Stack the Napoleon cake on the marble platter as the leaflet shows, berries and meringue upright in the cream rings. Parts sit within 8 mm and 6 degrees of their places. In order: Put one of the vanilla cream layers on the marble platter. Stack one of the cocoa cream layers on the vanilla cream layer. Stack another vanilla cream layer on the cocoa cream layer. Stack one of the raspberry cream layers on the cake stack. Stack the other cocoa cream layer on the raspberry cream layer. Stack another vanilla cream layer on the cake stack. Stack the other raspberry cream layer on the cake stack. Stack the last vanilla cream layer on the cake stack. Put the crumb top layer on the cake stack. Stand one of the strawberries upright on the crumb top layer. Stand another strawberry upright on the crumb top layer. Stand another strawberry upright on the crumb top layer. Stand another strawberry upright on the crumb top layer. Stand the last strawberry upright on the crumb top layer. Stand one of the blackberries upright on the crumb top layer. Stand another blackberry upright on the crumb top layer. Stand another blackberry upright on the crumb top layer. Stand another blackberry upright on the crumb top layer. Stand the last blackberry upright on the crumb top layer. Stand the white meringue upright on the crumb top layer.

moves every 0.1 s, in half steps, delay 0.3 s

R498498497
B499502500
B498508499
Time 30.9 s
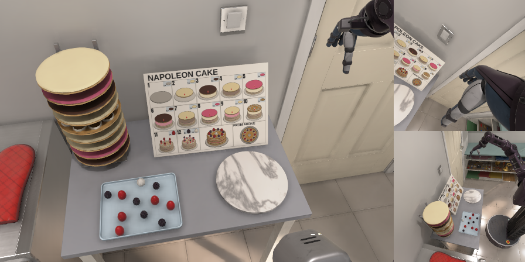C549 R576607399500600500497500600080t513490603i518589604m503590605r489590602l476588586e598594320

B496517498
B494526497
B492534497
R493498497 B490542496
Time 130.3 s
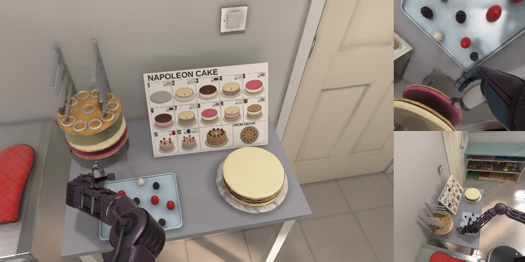C549 R417707393483514598503599486019t512523604i520555605m505556605r492534555l482533550e466650313

R492498534
R491498533
R493498529
R494498521
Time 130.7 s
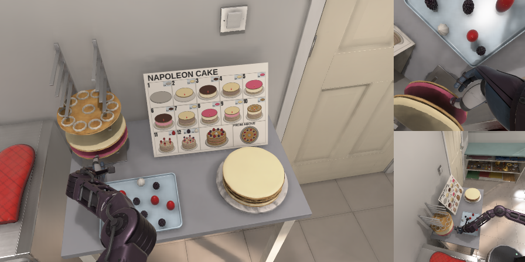C549 R416707400483514598503599486019t512523604i520555605m505556605r492534555l482533550e460652314

R497498509
hold
hold
Rt500504500i500497500m500495500
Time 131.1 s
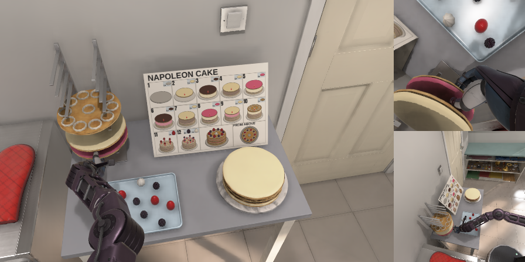C549 R415707405483514598502599486019t512523604i520555605m505556605r492534555l482533550e455654314

hold
Rt500504500i500497500m500495500
Rt500504500i500497500m500495500
Rt500504500i500497500m500500499
Rt500504500i500496500m500500499
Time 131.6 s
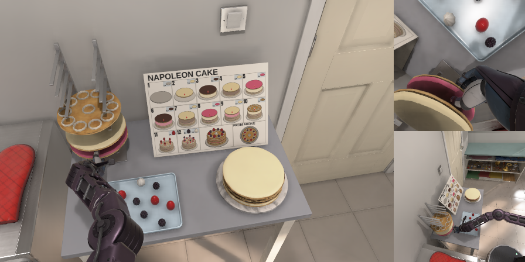C549 R415707405483514598502599486013t512526604i520553605m505552605r492534555l482533550e454654314

Rt500499500i500499500m500499499
Rt500503499i499499499m500495499r500500499
Rt501508497i499497498m500493498r500500498l500500498
Rt501510497i499496499r500500497l501500498
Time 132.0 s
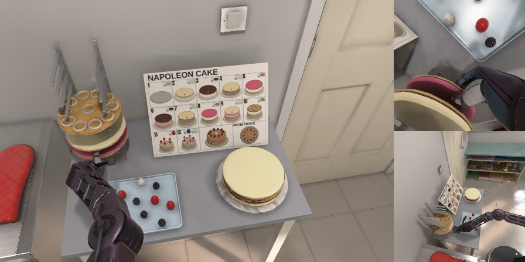C549 R415707405483514598502599486008t513530605i521550605m505551605r492534555l482533550e454654314

R499498496l501500498
R501498487503500501500r500500498l501500498
R502498474506500501500r500500498
R506496458508500502500r500500498l500500498
R508492444511500502500r500500498l500500498
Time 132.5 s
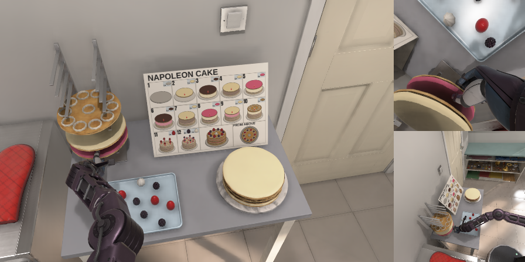C549 R415707404483514598503599486005t513531604i520550605m505549605r492534553l483533548e455654314

R512480435516500502500
R512468427519500504500r500500498l500500498
R511458423522500504500
R513458422519500504500e555492482
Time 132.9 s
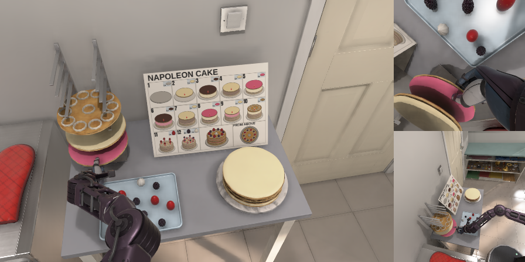C549 R416706395483507598502600493005t513531604i520549605m505549605r492533550l482533545e464652314

R514464416517500503500e548494482
R516474408511500502500r500501499l500501499e547494481
R521484402507502500500
R529488403504504499500
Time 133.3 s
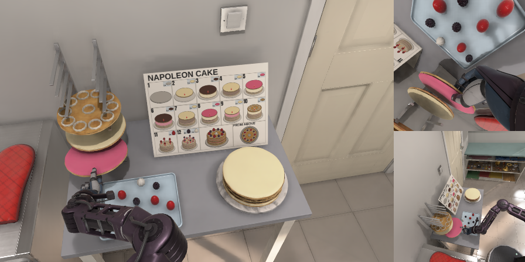C549 R420697377483492598499600508006t513530604i520549605m505549605r492533549l482533544e480650309

R548492425502510499500
R569494456500514500500t500510496i500498499r500501499l500501500
R589494486500520500500
R603496503502524499500
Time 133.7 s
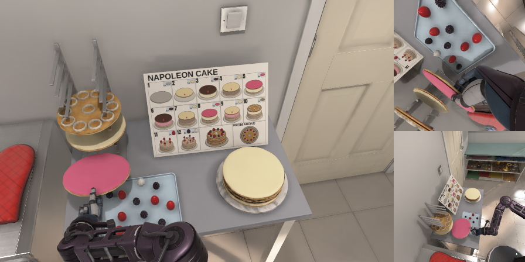C549 R425694360485489598498599510007t513530605i520549605m505549605r492534548l482534543e487650305

R608496510502526499500
R609496512502526499500
R610494511502526499500
R610496511502526499500e542488455
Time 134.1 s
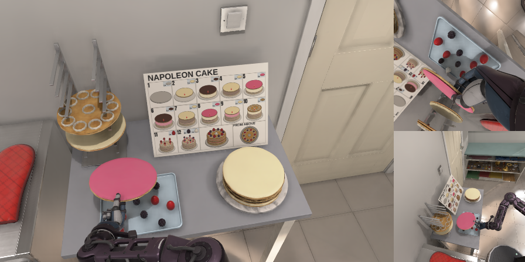C549 R444693357499490599500599510007t513530604i520549605m505549605r492535547l482535543e499649297

R609496512500526500500
R609494512500526500500
R611494512502526499500
R611496512502526499500
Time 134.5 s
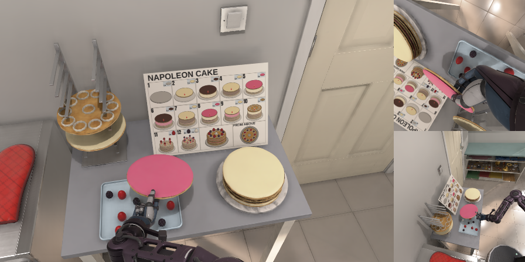C549 R468693360517490598502599510007t513530604i520549605m505549605r492535547l482535543e509648288

R610498513502522499500
R606498511502518499500
R608500510502516499500
R609504509500512500500e518496469
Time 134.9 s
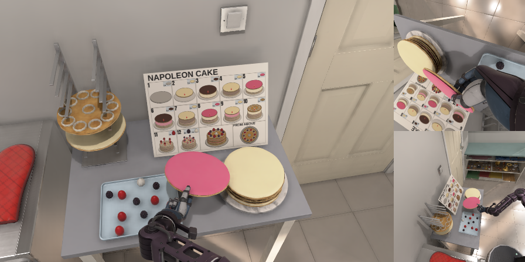C549 R492693362534490593503599510007t513530604i520549605m505549605r492535547l482535543e515646279

R603504511500510500500e512496478
R588502509502508499500e507498486
R564502506502506499500
R540500502502504499500
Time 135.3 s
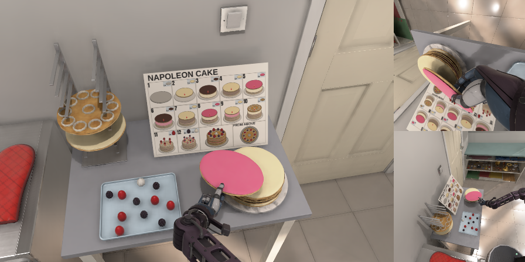C549 R515693365543490590504599509007t513529604i520549605m505549605r492535547l482535543e519646272

R516498499
hold
hold
hold
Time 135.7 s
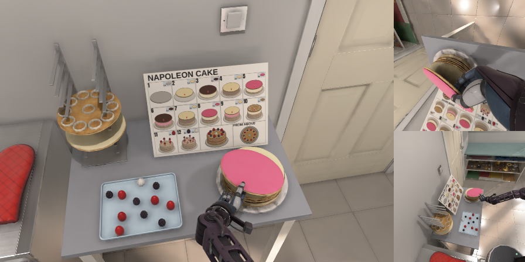C549 R528694366547489588505599509007t513530604i520549605m505549605r492535547l482535543e520646270

Rt499510497i500499500m499494498r499501500
hold
R497496499
hold
